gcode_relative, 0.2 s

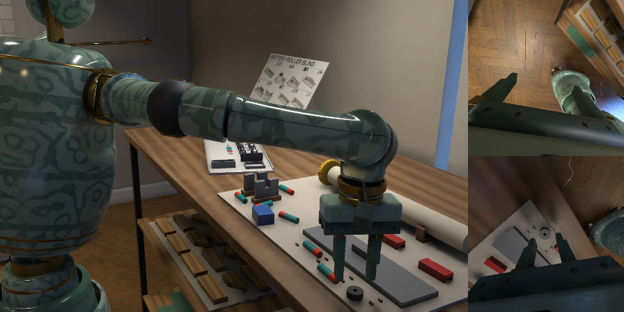R 65 -796 56, 0 0 -100, -60 80 0, 38. L 361 381 128, 0 0 -100, 0 -100 0, 110. Base. Camera -563 -1022 442, 77 56 -30, 58 -81 -1

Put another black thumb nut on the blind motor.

T1 G91 G1 X0.3 Y-0.1 Z-1.3
